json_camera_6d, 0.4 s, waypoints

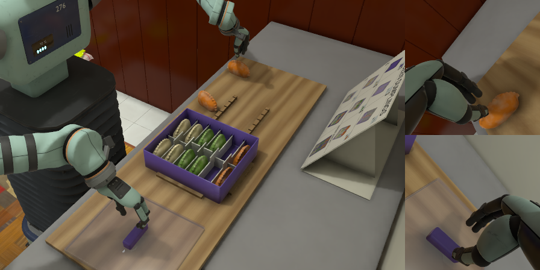R -153 177 890, -1 73 68, 86 35 -37, 36, tips 13 15 104, 18 64 105, 4 63 105. L 126 -276 1373, 0 73 68, -62 54 -57, 13, tips 13 -26 105, 18 -52 106, 4 -52 105. Base. Camera 842, 1 -73 -68
{"right": {"position": [-0.153, 0.177, 0.890], "rotation": [0.506, -0.585, 0.633, 0.862, 0.351, -0.366], "gripper": 0.036, "thumb": [0.013, 0.015, 0.104], "index": [0.018, 0.064, 0.105], "middle": [0.004, 0.063, 0.105]}, "left": {"position": [0.126, -0.276, 1.373], "rotation": [0.787, 0.419, -0.452, -0.617, 0.538, -0.575], "gripper": 0.013, "thumb": [0.013, -0.026, 0.105], "index": [0.018, -0.052, 0.106], "middle": [0.004, -0.052, 0.105]}, "base": [0.000, 0.000, 0.000]}

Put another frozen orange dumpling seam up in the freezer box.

{"right": {"position": [-0.153, 0.177, 0.890], "rotation": [0.507, -0.585, 0.634, 0.862, 0.351, -0.365], "gripper": 0.036, "thumb": [0.013, 0.015, 0.104], "index": [0.018, 0.064, 0.105], "middle": [0.004, 0.063, 0.105]}, "left": {"position": [0.126, -0.279, 1.383], "rotation": [0.805, 0.411, -0.428, -0.593, 0.543, -0.594], "gripper": 0.013, "thumb": [0.013, -0.026, 0.105], "index": [0.018, -0.052, 0.106], "middle": [0.004, -0.052, 0.106]}, "base": [0.000, 0.000, 0.000]}
